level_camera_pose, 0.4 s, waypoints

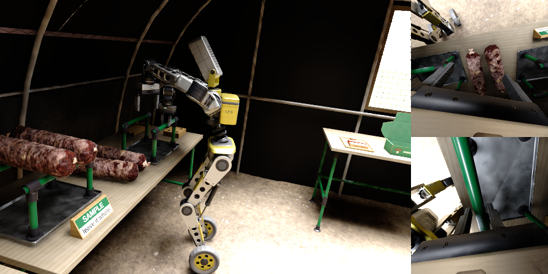R -199 520 1845, 0 100 -1, -96 0 26, 35. L -261 344 1490, 0 100 0, -63 0 -78, 110. Base. Camera 732, 3 30 95, 99 -11 0
R450630711500600499404500526035 L435586623500600500437500422110 B500500500

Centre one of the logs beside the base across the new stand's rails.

R450628711500600499404500526049 L433587623499600501439500421110
